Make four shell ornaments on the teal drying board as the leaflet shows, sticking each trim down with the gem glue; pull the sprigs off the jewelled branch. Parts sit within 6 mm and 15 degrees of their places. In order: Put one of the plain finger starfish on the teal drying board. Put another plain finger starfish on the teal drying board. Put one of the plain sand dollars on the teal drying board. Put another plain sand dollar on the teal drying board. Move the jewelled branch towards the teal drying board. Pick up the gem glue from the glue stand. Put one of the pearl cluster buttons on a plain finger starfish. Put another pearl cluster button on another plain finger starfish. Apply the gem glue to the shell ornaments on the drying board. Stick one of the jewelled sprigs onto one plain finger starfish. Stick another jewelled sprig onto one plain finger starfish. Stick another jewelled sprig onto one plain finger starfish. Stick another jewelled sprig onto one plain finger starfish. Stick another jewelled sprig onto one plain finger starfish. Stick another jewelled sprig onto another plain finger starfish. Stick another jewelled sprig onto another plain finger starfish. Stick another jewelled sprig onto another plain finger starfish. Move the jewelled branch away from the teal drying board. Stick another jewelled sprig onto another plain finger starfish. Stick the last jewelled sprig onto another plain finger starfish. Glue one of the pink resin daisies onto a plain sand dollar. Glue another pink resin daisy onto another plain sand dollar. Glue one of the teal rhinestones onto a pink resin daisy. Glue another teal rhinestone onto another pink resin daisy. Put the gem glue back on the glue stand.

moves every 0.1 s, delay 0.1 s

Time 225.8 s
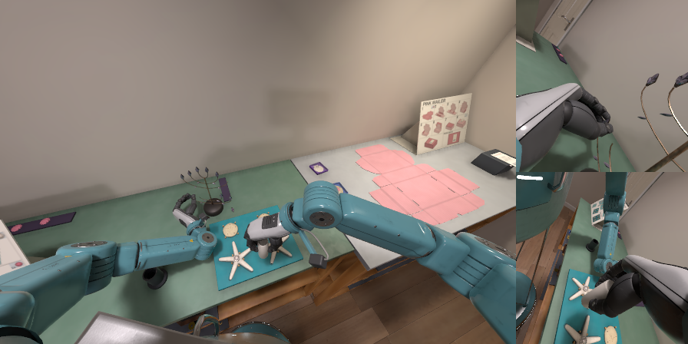C544 R503615297500600498402500519021t515527624i521564626m504562625e594580272 L431641359502507600600500498007t515464625i521443625m504441625e411597281 E510544

R493504500 L499496493
R485509500 L496491486
R475514499 L483486486
R469517499 L469482491
R465520499 L458482498
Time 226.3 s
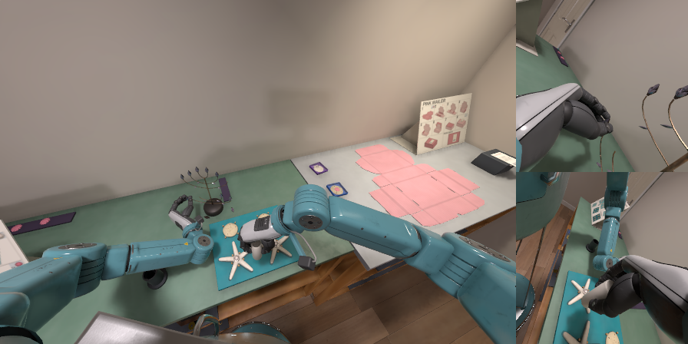C544 R496620297500600498402500519021t515527624i521564626m504562625e585583274 L426636354502507600600500498007t515464625i521443625m504441625e401593278 E510544

R464522500 L454485504
R470523500 L459487507
R478522499 L466489507
R488519499 L475492505
R495515500 L483495503
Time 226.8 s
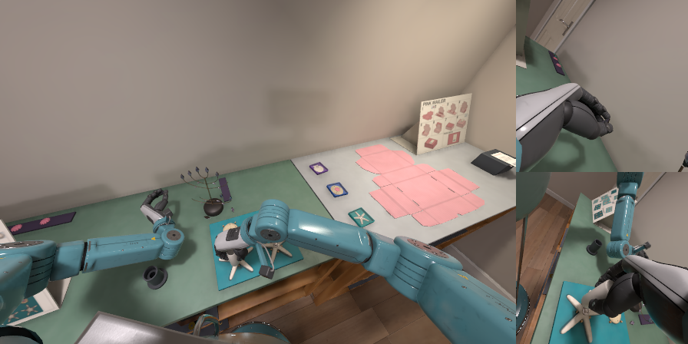C544 R481631297500600498402501519021t515527624i521564626m504562625e573588275 L407629356502507600600500498007t515464625i521443625m504441625e390584276 E510544

R499509500 L491497501
R500504500 L496499501
hold
L499500500
hold
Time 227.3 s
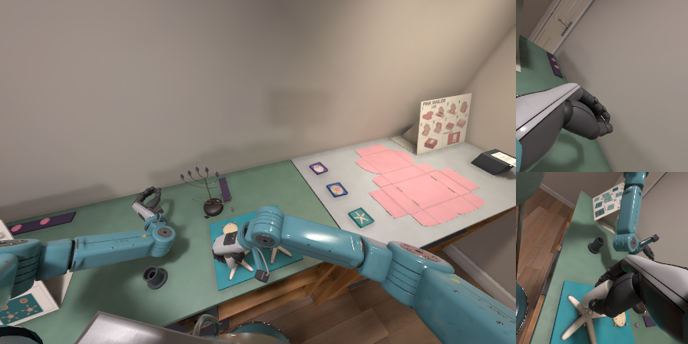C544 R480635297500600498402500519021t515527624i521564626m504562625e572590274 L402628357502507600600500498007t515464625i521443625m504441625e387582275 E510544

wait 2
R501501501499500501500
R501503501498500503500
R501504501498500503500
R501505501
R501505501
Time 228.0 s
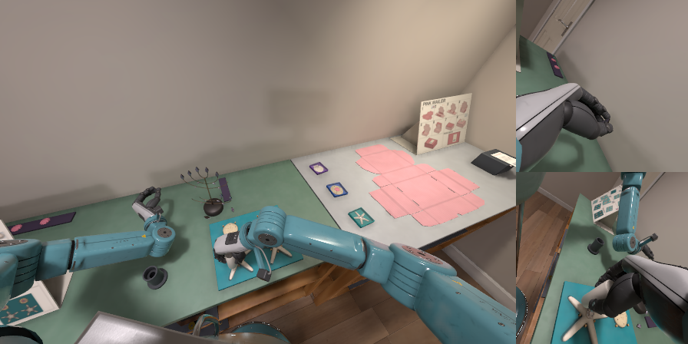C544 R480636297497600496402498519021t515527624i521564626m504562625e573591273 L402628357502507600600500498007t515464625i521443625m504441625e387581275 E510544

R500505500
R500504500
R500504500
R500505500
R500505500
